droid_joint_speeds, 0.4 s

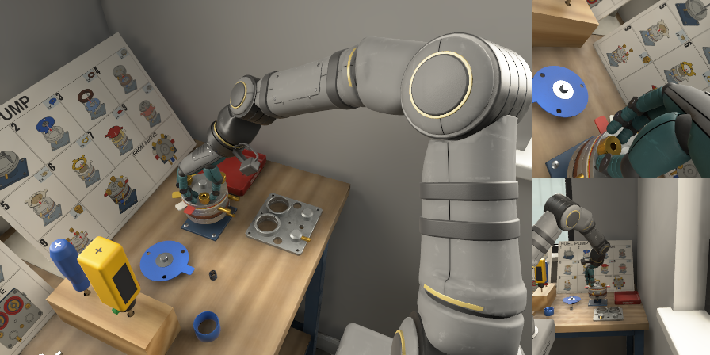R joints 76 36 48 100 10 37 -69, 479 -203 107, -1 0 -100, 91 40 -1, 21, tips 13 22 105, 21 56 105, 5 56 106. Torso joints 573. Base. Camera 143 204 638, 33 -64 -69, -90 -43 -3

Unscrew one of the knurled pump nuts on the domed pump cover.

[-1.39, -0.56, -1.34, 0.37, -0.42, -0.62, 2.03, 0.74, 0.000, 0.000, 0.000, 0.000, 0.000, 0.000, 0.000, 0.000, 0.000, -0.001, 0.000, 0.000, 0.000]
